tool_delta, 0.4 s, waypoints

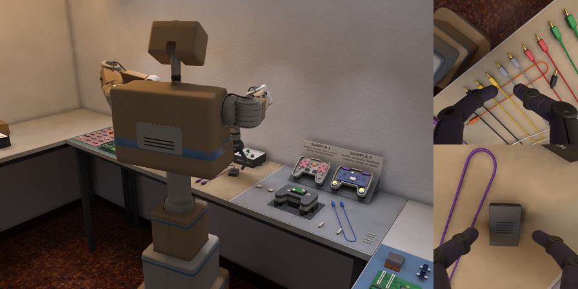R 84 751 1701, 1 100 -1, 97 -1 -26, 67, tips 0 -43 146, 0 41 147. L -310 652 1773, 0 100 0, -28 0 96, 18, tips 0 18 146, 0 -17 146. Base. Camera 793, 0 35 94, 100 0 0

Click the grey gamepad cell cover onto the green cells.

R501499507501501501494t500504500i500495500 L500500500499500501499t500500500i500501500 B500500501
